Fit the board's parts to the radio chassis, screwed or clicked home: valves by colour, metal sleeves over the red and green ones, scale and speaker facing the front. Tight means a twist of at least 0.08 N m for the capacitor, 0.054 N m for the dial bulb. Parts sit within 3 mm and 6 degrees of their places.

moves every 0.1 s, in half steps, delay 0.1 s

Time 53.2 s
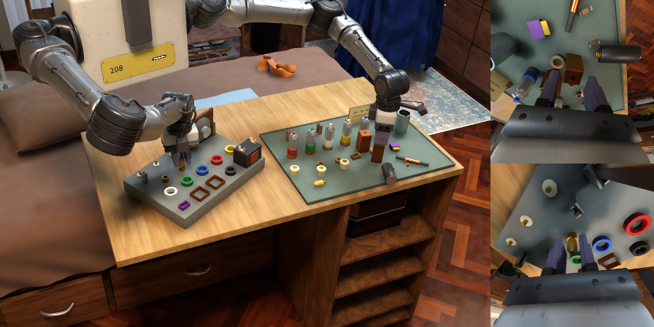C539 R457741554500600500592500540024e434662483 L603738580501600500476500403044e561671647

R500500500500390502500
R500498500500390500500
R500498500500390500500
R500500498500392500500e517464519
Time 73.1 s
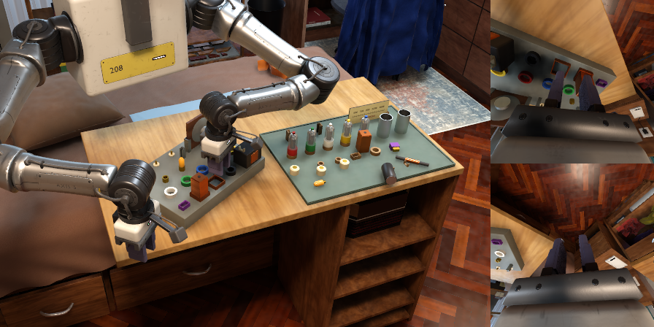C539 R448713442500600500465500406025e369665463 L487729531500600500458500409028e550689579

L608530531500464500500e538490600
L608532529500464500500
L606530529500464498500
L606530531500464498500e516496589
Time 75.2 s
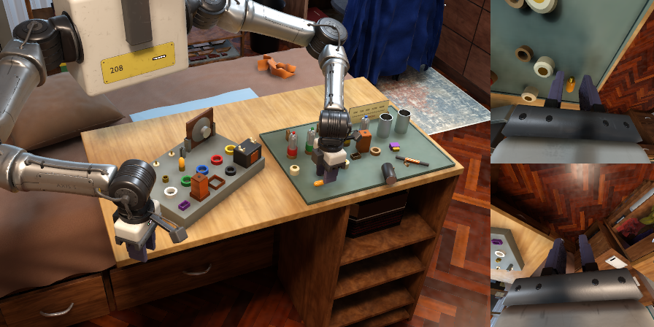C539 R448713442500600500465500406025e369665463 L560753551500600500540500408028e562683629

L500524500
R500500500 L500514500
hold
hold
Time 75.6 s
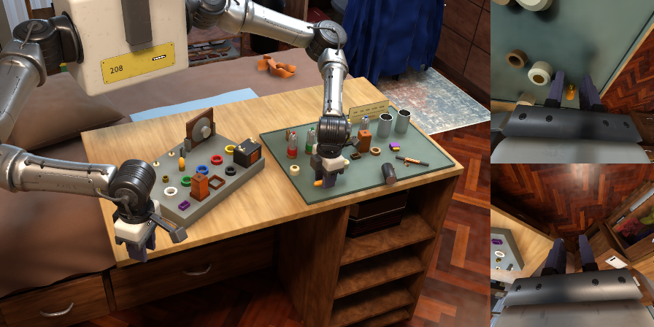C539 R448713442500600500465500406025e369665463 L559757551500600500539500408028e562684628

L500500500500500500472
hold
hold
hold
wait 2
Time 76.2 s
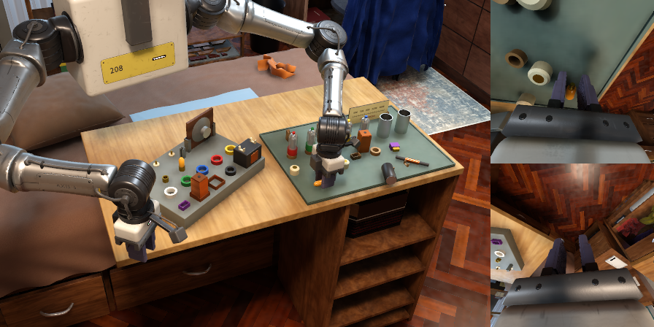C539 R448713442500600500465500406025e369665463 L559757551500600500539500408018e562684628

hold
hold
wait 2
R500484502500492500504
R502466508500482500500
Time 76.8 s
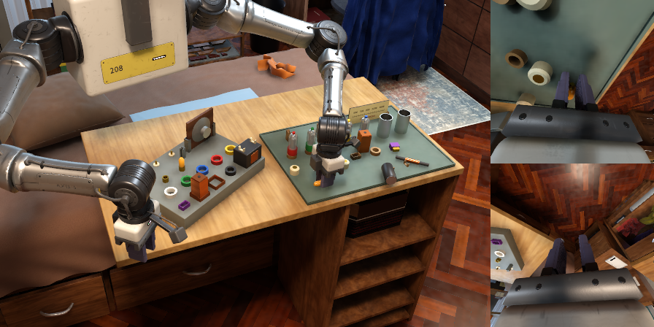C539 R448713442500600500465500406025e369665463 L559757551500600500539500408015e562684628

R507448524500472500500
R513444541500466500500
R515458543500462500500
R512480537502460500500 L500496500
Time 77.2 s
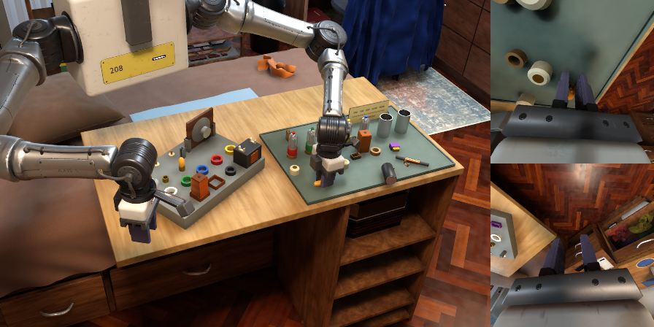C539 R450702448500600500485500401029e369662462 L559757551500600500539500408015e562684628

R515494545502460500500 L500478500
R518494559500460500500 L498456500498502504500
R522496571500460500500 L488436499493504516500
R523496575500460500500 L478426497488504529500
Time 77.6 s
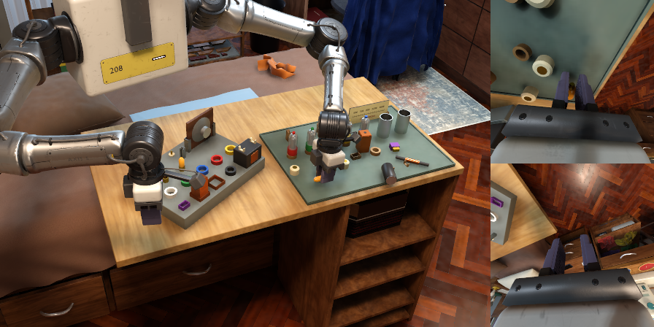C539 R453701458500600500514500401029e371661462 L559751551498600499539500408015e562683629

R523496575500460500500 L462434494486504535500
R523496575500460500500e530494500 L451450493486504535500
R525496575502460500500 L445466493486506535500
R523494573502460500500 L443474494486506537500
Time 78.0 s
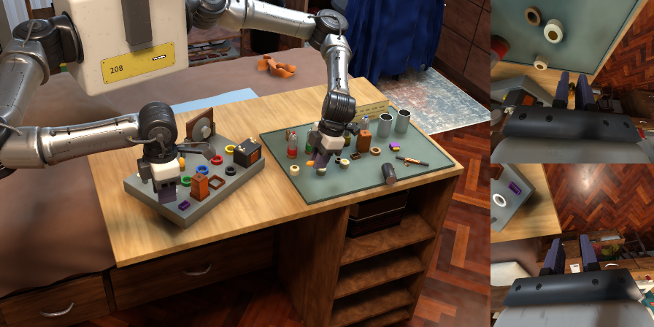C539 R458700474500600500542500409029e377661462 L551739550475596490536500407015e563678634

R523496575500460500500 L435476492486506537500
R523496575500460500500 L425474493486506537500
R523496575500460500500 L421474493488506537500
R523496575500460500500 L421472493488504539500
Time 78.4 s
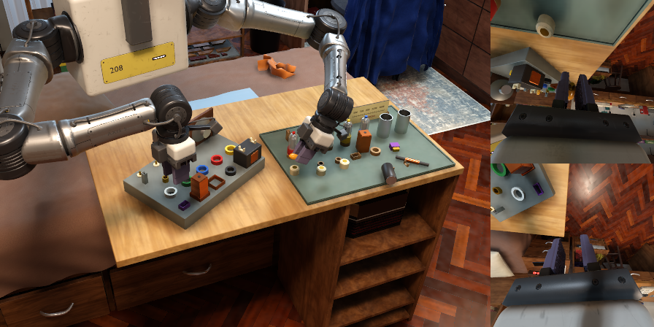C539 R463699489500600500566500425029e385660463 L537733548450585483531500405015e562679636

R525496575500460500500 L421472491488504539500
R525496575500460502500 L421472493488506537500e498510500
R523494575500460502500 L421470493488506537500
R523494575502460500500 L423470493488506539500
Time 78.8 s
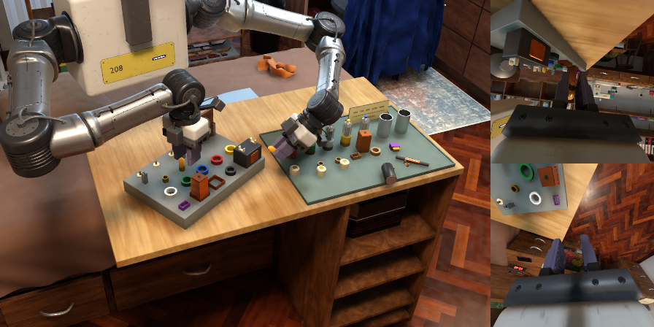C539 R468698505500600500585500447029e396660465 L521728547429568479528500404015e561681636

R523496575502460500500e559490518 L424470495488504539500
R523496575500460500500e559494520 L422470495488504539500
R523496575500460500500e562496524 L424470495490506539500
R525496575500460500500e562496526 L426470495490506539500
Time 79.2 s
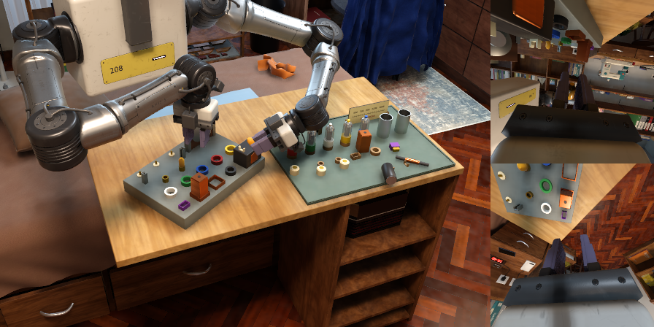C539 R473697520500600500596500473029e408659468 L505721546413544478525500403015e560686636

R522498567500460500500 L428472494490504537500
R520496563500460500500 L432472494490504537500
R518502563502464500500 L434476494492506537500
R520508565502466500500 L436480494492506535500
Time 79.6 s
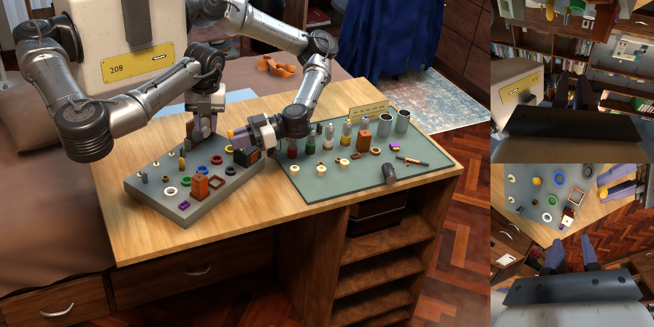C539 R477696534499600500600501501029e420658474 L490716545404518479521500402015e557694633

R517512555500474500500 L444486497494504526500
R513512541500480500500 L458492499497502518500
R507508522 L478496499
hold
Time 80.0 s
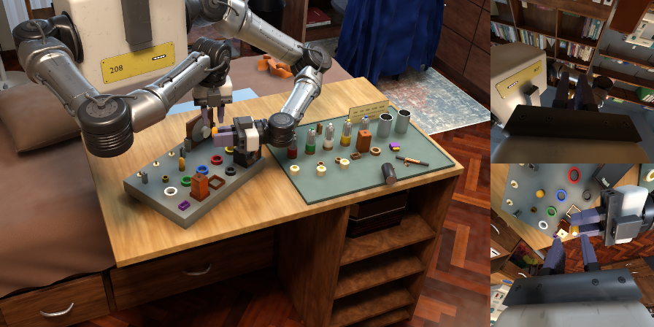C539 R481699544499600500598501519029e430660480 L480713544402501482518500402015e552703630

L500500500500500500500
hold
R498504500
R498520500
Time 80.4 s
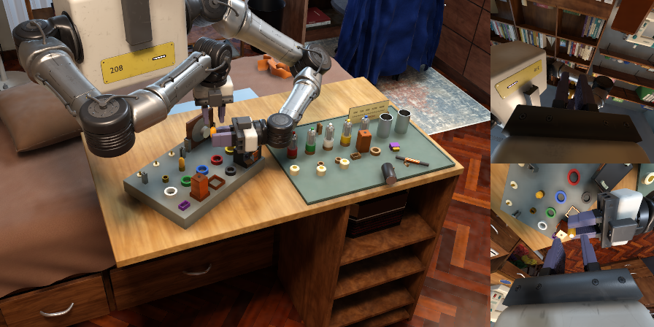C539 R481699544499600500598501519029e430660480 L479713544402500482518500402015e552704629

R496538500500500502500
R498542500
R498536500
R500520500
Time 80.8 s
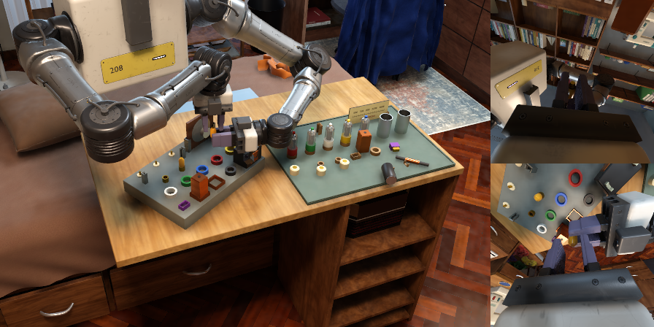C539 R480706544499600500598501519029e430664480 L479713544402500482518500402015e552704629

hold
hold
R500500500500500500471
hold
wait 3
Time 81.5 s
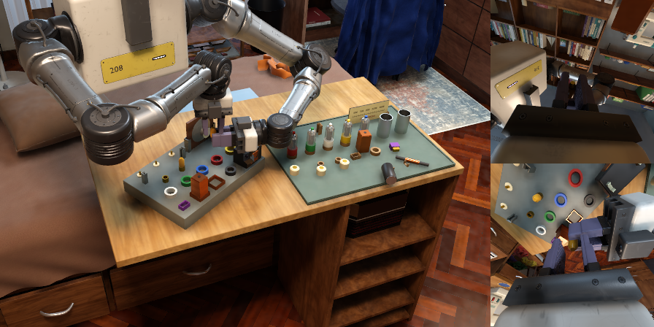C539 R480707544499600500598501519029e430665481 L479713544402500482518500402015e552704629

hold
hold
L502500500
hold
hold
L502500500500500500514
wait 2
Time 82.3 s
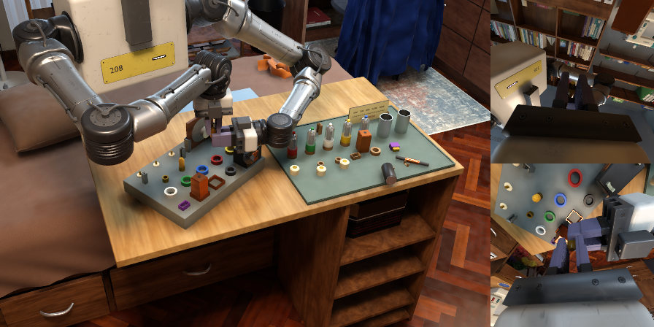C539 R480707544499600500598501519014e430665481 L479713544402501482518500402015e552704629

hold
hold
hold
hold
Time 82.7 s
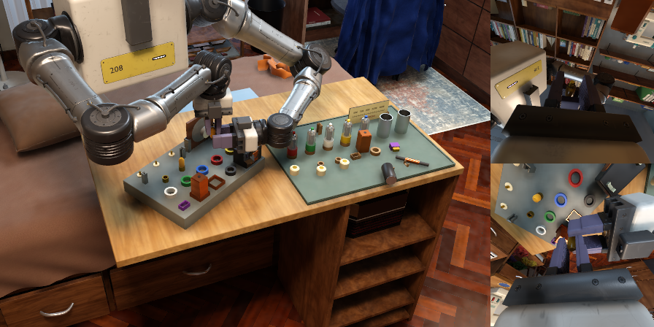C539 R480707544499600500598501519014e430665481 L479713544402501482518500402029e552704629

hold
L524500504
L549502511500500500512
L563504520501500492500
R498502502500498500500 L562508526503502482500
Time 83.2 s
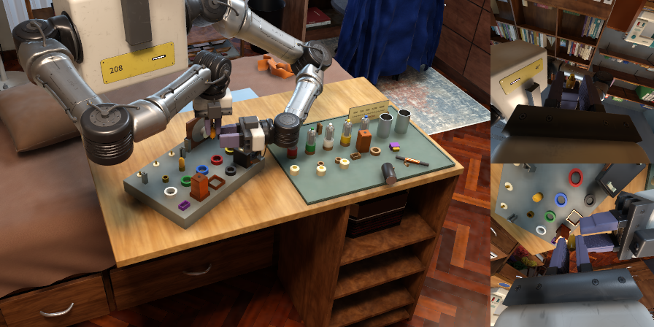C539 R480707544499600500598501519014e430665481 L486713545402501481519500402029e553702631

R486512499500492500500 L558512530504502472500
R472526498500482500500 L554516533506502466500
R456542495500472500500 L550518537508502461500
R441556494500464500500 L553518539507502459500
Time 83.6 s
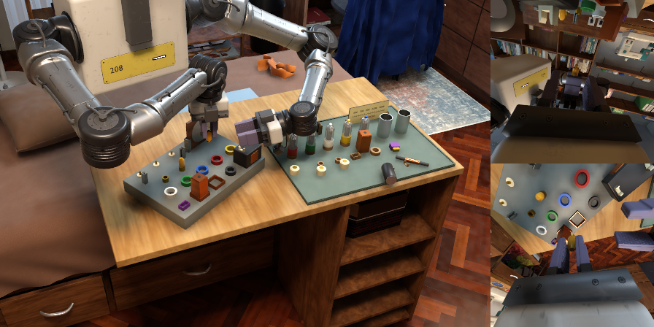C539 R476711544499600500596501527014e428667480 L498716552404522483517500402041e557692638

R436560494500460500500 L553518539507502459500
R434562494500460500500 L555518539507502459500
R436560494500460500500 L555518539508502461500
R437558494500460500500 L557518539508504461500
